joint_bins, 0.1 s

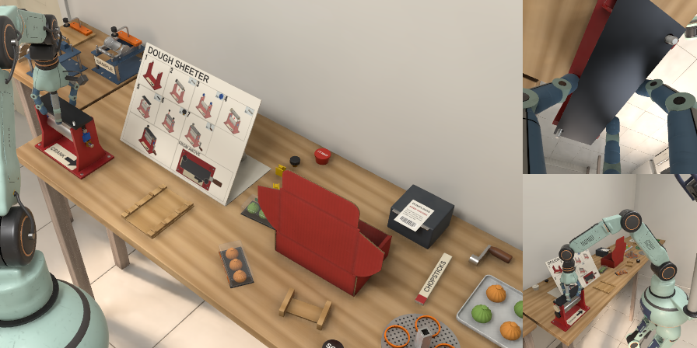R joints 4 27 88 4 57 -139, 534 -26 1011, 2 4 -100, -68 74 2, 65, tips 0 -46 147, 30 22 150, -31 23 151. Torso joints 282. Base. Camera -907 -422 2076, 72 -8 -69, -11 -99 0

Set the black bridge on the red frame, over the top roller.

128 128 128 128 128 128 128 128 99 130 143 143 130 113 143 130 128 128 128 128
